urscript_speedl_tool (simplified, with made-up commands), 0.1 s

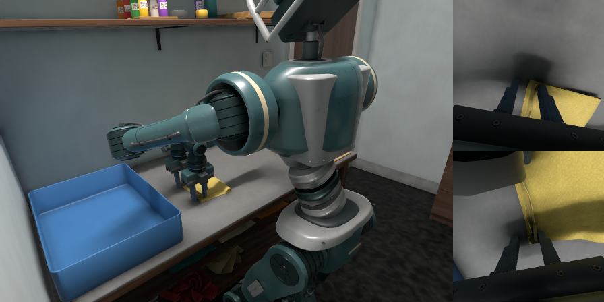R -121 548 860, -3 100 9, 79 -3 61, 34. L -192 546 952, 1 100 2, 79 -2 62, 34. Base. Camera 570, -1 40 92, 100 4 0

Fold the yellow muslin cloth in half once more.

right: speedl(in_tool([-0.008, -0.010, -0.008, 0.00, 0.00, 0.00]), a=5)
right: rq_move(186)
left: speedl(in_tool([-0.007, -0.007, -0.006, 0.00, 0.00, 0.00]), a=5)
left: rq_move(185)
set_base([0.000, 0.000, 0.00])
